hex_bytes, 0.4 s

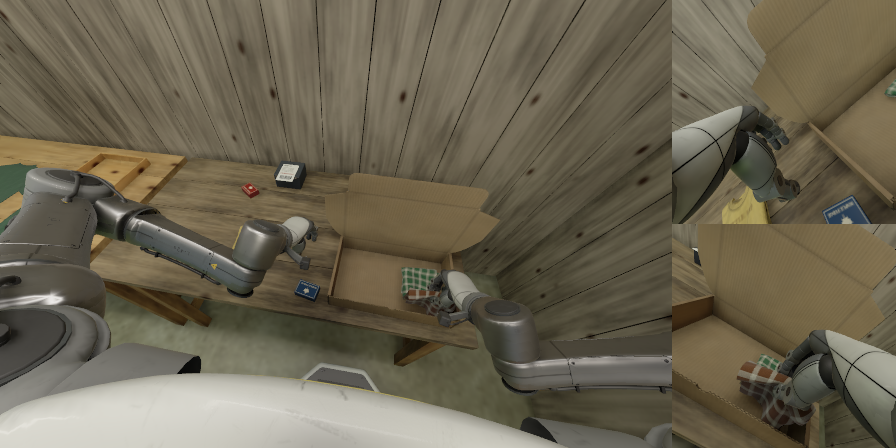R 266 599 225, -12 99 9, 17 -7 98, 2, tips 17 40 134, 25 59 135, 6 58 135, -12 56 132. L -86 547 345, 3 100 8, -34 9 -94, 57, tips 13 -15 134, 25 -87 136, 7 -87 135, -12 -88 131. Base. Head 9 52. Camera 731, 0 79 62, 100 0 0

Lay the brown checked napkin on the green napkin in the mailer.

7EA7EF8FD93781282EFFF80080080080080080080080080080080080080080080080080080073F800800800800800800800800800800800800800800800800800
